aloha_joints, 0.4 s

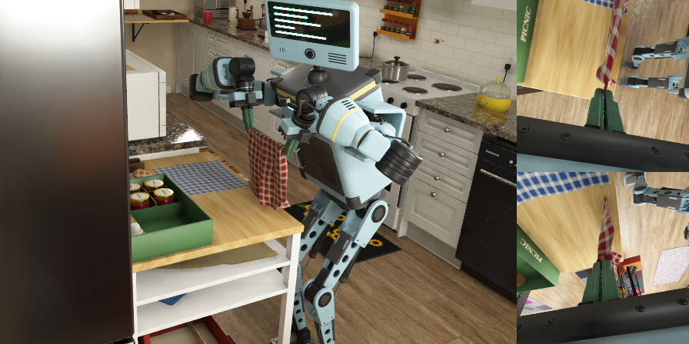R joints 112 32 -58 129 -76 93 9, 337 -54 251, 3 39 -92, -100 1 -3, 2. L joints 119 65 -64 133 118 -87 -18, 338 196 249, 3 -39 -92, -100 2 -4, 2. Torso joints 425. Base. Camera 1272 1507 848, -49 -78 -39, -86 51 6
[2.085, 1.127, -1.124, 2.325, 2.055, -1.526, -0.306, 0.02, 1.963, 0.567, -1.004, 2.251, -1.327, 1.621, 0.158, 0.01, 0.425, 0.000, 0.000, 0.000]

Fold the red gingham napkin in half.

[2.064, 1.056, -1.226, 2.190, 1.995, -1.545, -0.384, 0.00, 1.915, 0.553, -1.060, 2.119, -1.369, 1.644, 0.031, 0.00, 0.424, 0.000, 0.000, 0.000]
